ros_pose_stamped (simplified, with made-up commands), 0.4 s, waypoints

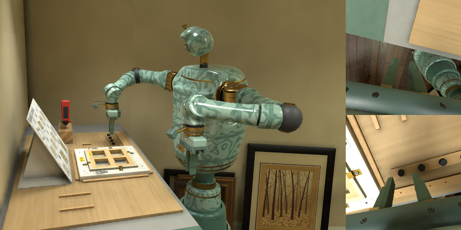R 362 -364 974, 0 -1 -100, -22 -98 1, 36. L 358 391 1045, 0 0 -100, -16 -99 0, 21. Base. Camera 925 1208 1450, -50 -84 -22, -86 50 5
right_pose: {position: {x: 0.3624, y: -0.3643, z: 0.9737}, orientation: {x: 0.994, y: -0.109, z: 0.003, w: 0.007}}
right_gripper: {position: 0.0358}
left_pose: {position: {x: 0.3578, y: 0.3910, z: 1.0453}, orientation: {x: 0.997, y: -0.079, z: -0.002, w: 0.001}}
left_gripper: {position: 0.0207}
base: {forward: 0.0000, left: 0.0000, turn_left: 0.000}

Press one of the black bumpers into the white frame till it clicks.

right_pose: {position: {x: 0.3499, y: -0.3569, z: 0.9515}, orientation: {x: 0.996, y: -0.087, z: 0.002, w: 0.002}}
left_pose: {position: {x: 0.3581, y: 0.3912, z: 1.0450}, orientation: {x: 0.997, y: -0.079, z: -0.002, w: 0.001}}
base: {forward: 0.0001, left: 0.0001, turn_left: 0.000}
